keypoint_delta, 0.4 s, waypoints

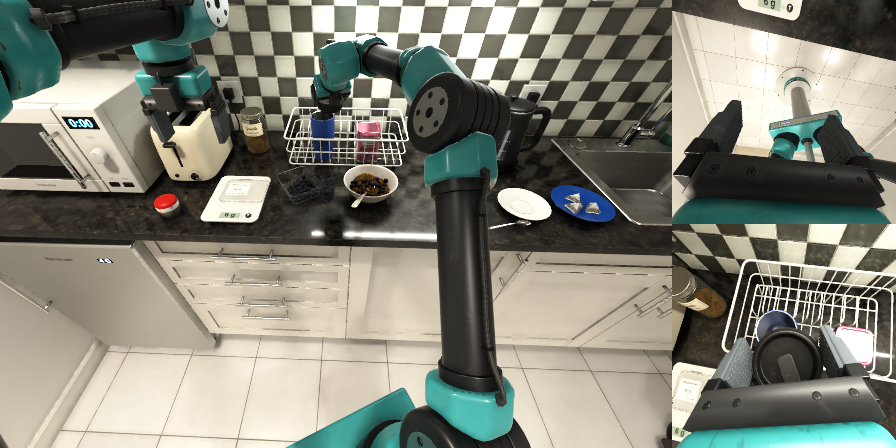R -21 338 875, -13 68 72, 96 -8 25, 80. L -254 246 475, 0 100 0, 100 0 -4, 94. Camera 593, 0 71 70, 100 0 0

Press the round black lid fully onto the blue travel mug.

R467536534520488522500472514 L500500500
